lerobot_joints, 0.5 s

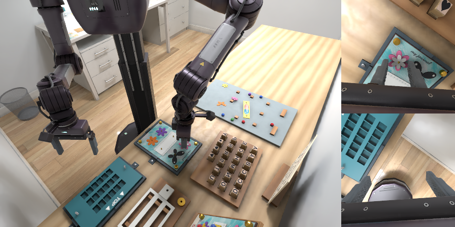R joints 13 -1 -16 95 -19 -99 35, 519 -104 110, 17 -6 -98, -1 -100 6, 110. L joints 68 52 -98 93 -65 -15 29, 441 268 40, 0 0 -100, 99 -16 0, 38. Torso joints 839. Base. Camera 876 243 646, -69 -4 -72, 0 100 -5
{"right_j1.pos": 12.7, "right_j2.pos": -0.6, "right_j3.pos": -16.2, "right_j4.pos": 95.0, "right_j5.pos": -19.1, "right_j6.pos": -99.0, "right_j7.pos": 35.1, "right_grip.pos": 100, "left_j1.pos": 68.3, "left_j2.pos": 52.5, "left_j3.pos": -98.1, "left_j4.pos": 93.4, "left_j5.pos": -65.1, "left_j6.pos": -14.6, "left_j7.pos": 29.3, "left_grip.pos": 35, "t1.pos": 839.4, "forward.pos": 0.0, "left.pos": 0.0, "turn_left.pos": 0.0}

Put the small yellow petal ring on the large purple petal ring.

{"right_j1.pos": 12.7, "right_j2.pos": -0.6, "right_j3.pos": -16.2, "right_j4.pos": 95.0, "right_j5.pos": -19.2, "right_j6.pos": -99.0, "right_j7.pos": 35.1, "right_grip.pos": 100, "left_j1.pos": 67.1, "left_j2.pos": 73.6, "left_j3.pos": -96.8, "left_j4.pos": 113.7, "left_j5.pos": -65.5, "left_j6.pos": -17.1, "left_j7.pos": 31.6, "left_grip.pos": 38, "t1.pos": 839.4, "forward.pos": 0.1, "left.pos": -0.1, "turn_left.pos": 0.0}
